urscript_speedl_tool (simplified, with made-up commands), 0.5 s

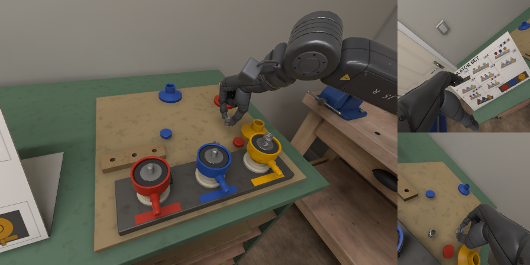R 99 272 357, 0 100 0, -57 0 82, 4, tips 16 32 125, 16 59 126, 7 44 66, -10 40 59, -21 39 53. L -450 13 -39, 0 100 0, 36 0 -93, 96, tips 15 12 123, 21 -106 124, 4 -106 125, -13 -107 122, -28 -104 102. Base. Head -22 30. Camera 346, 6 68 73, 100 -9 0

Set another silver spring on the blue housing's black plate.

right: speedl(in_tool([0.160, -0.117, -0.111, 0.00, 0.00, 0.02]), a=5)
right: rq_move(255)
right: set_thumb([0.000, 0.000, 0.000])
right: set_index([0.000, 0.000, 0.000])
right: set_middle([0.000, 0.001, -0.003])
right: set_ring([-0.001, 0.002, -0.002])
right: set_little([-0.001, 0.002, -0.002])
left: speedl(in_tool([0.000, 0.001, 0.000, 0.00, 0.00, 0.00]), a=5)
left: rq_move(0)
left: set_thumb([0.000, 0.000, 0.000])
left: set_index([0.000, 0.000, 0.000])
left: set_middle([0.000, 0.000, 0.000])
left: set_ring([0.000, 0.000, 0.000])
left: set_little([0.000, 0.000, 0.000])
set_base([0.000, 0.000, 0.000])
set_head([0.00, 0.00])
